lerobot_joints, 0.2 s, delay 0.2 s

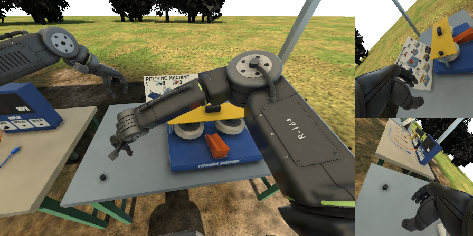R joints 113 3 -111 105 74 -43 61, 420 157 146, -1 -1 -100, 60 80 -1, 47, tips 13 9 105, 17 69 106, 3 69 105, -11 69 102, -23 71 92. L joints 117 44 -101 84 115 -63 -11, 580 162 308, 0 0 -100, -65 76 0, 30, tips 13 -18 105, 20 -61 106, 5 -61 105, -8 -34 55, -18 -33 50. Torso joints 644. Base. Camera 138 -10 541, 74 -10 -66, -13 -99 0
{"right_j1.pos": 112.5, "right_j2.pos": 3.0, "right_j3.pos": -110.8, "right_j4.pos": 104.5, "right_j5.pos": 73.8, "right_j6.pos": -43.1, "right_j7.pos": 61.4, "right_grip.pos": 58, "right_thumb_x.pos": 12.6, "right_thumb_y.pos": 9.5, "right_thumb_z.pos": 104.6, "right_index_x.pos": 17.1, "right_index_y.pos": 68.7, "right_index_z.pos": 105.6, "right_middle_x.pos": 3.0, "right_middle_y.pos": 69.0, "right_middle_z.pos": 105.4, "right_ring_x.pos": -10.5, "right_ring_y.pos": 69.5, "right_ring_z.pos": 101.9, "right_little_x.pos": -23.2, "right_little_y.pos": 70.8, "right_little_z.pos": 91.6, "left_j1.pos": 116.8, "left_j2.pos": 44.2, "left_j3.pos": -100.9, "left_j4.pos": 84.1, "left_j5.pos": 114.9, "left_j6.pos": -63.5, "left_j7.pos": -11.1, "left_grip.pos": 38, "left_thumb_x.pos": 12.6, "left_thumb_y.pos": -18.1, "left_thumb_z.pos": 104.7, "left_index_x.pos": 19.6, "left_index_y.pos": -61.1, "left_index_z.pos": 105.9, "left_middle_x.pos": 5.2, "left_middle_y.pos": -60.9, "left_middle_z.pos": 105.3, "left_ring_x.pos": -8.4, "left_ring_y.pos": -33.8, "left_ring_z.pos": 55.1, "left_little_x.pos": -17.8, "left_little_y.pos": -32.6, "left_little_z.pos": 49.8, "t1.pos": 643.6, "forward.pos": 0.0, "left.pos": 0.0, "turn_left.pos": 0.0}

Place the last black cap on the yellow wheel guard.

{"right_j1.pos": 95.4, "right_j2.pos": -10.8, "right_j3.pos": -105.2, "right_j4.pos": 86.1, "right_j5.pos": 71.7, "right_j6.pos": -44.0, "right_j7.pos": 42.6, "right_grip.pos": 58, "right_thumb_x.pos": 12.7, "right_thumb_y.pos": 9.4, "right_thumb_z.pos": 104.5, "right_index_x.pos": 17.1, "right_index_y.pos": 68.9, "right_index_z.pos": 105.6, "right_middle_x.pos": 3.0, "right_middle_y.pos": 69.0, "right_middle_z.pos": 105.3, "right_ring_x.pos": -10.5, "right_ring_y.pos": 69.5, "right_ring_z.pos": 101.8, "right_little_x.pos": -23.3, "right_little_y.pos": 70.4, "right_little_z.pos": 91.3, "left_j1.pos": 116.8, "left_j2.pos": 44.1, "left_j3.pos": -100.9, "left_j4.pos": 84.0, "left_j5.pos": 115.0, "left_j6.pos": -63.5, "left_j7.pos": -11.1, "left_grip.pos": 38, "left_thumb_x.pos": 12.6, "left_thumb_y.pos": -17.4, "left_thumb_z.pos": 104.9, "left_index_x.pos": 20.5, "left_index_y.pos": -61.5, "left_index_z.pos": 105.7, "left_middle_x.pos": 5.2, "left_middle_y.pos": -60.8, "left_middle_z.pos": 106.2, "left_ring_x.pos": -8.4, "left_ring_y.pos": -33.8, "left_ring_z.pos": 55.3, "left_little_x.pos": -17.5, "left_little_y.pos": -32.6, "left_little_z.pos": 49.4, "t1.pos": 643.5, "forward.pos": 0.1, "left.pos": -0.1, "turn_left.pos": 0.0}
